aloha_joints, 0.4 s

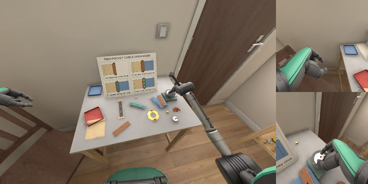R joints 21 24 -12 100 1 -71 78, 598 -282 68, 38 28 -88, 61 -79 1, 10, tips 15 30 124, 15 65 125, 6 44 64, -10 42 57, -22 41 52. L joints -19 51 45 114 65 -67 33, 438 486 200, 25 -37 -89, -86 -50 -3, 11, tips 15 -28 125, 15 -65 126, 7 -44 74, -10 -40 66, -21 -39 59. Torso joints 250. Base. Camera 137 -5 544, 70 -5 -71, -6 -100 1
[-0.331, 0.885, 0.780, 1.987, 1.137, -1.175, 0.576, 0.12, 0.015, -0.028, 0.125, 0.015, -0.065, 0.126, 0.007, -0.044, 0.074, -0.010, -0.040, 0.066, -0.021, -0.039, 0.059, 0.366, 0.423, -0.205, 1.749, 0.019, -1.232, 1.355, 0.10, 0.015, 0.030, 0.124, 0.015, 0.065, 0.125, 0.006, 0.044, 0.064, -0.010, 0.042, 0.057, -0.022, 0.041, 0.052, 0.250, 0.000, 0.000, 0.000]

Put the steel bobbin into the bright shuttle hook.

[-0.331, 0.885, 0.780, 1.987, 1.137, -1.175, 0.576, 0.12, 0.015, -0.028, 0.125, 0.015, -0.065, 0.126, 0.006, -0.044, 0.074, -0.010, -0.040, 0.066, -0.021, -0.039, 0.059, 0.367, 0.423, -0.205, 1.749, 0.019, -1.232, 1.355, 0.14, 0.015, 0.027, 0.124, 0.015, 0.068, 0.125, 0.006, 0.045, 0.066, -0.010, 0.042, 0.059, -0.022, 0.041, 0.054, 0.250, 0.000, 0.000, 0.000]
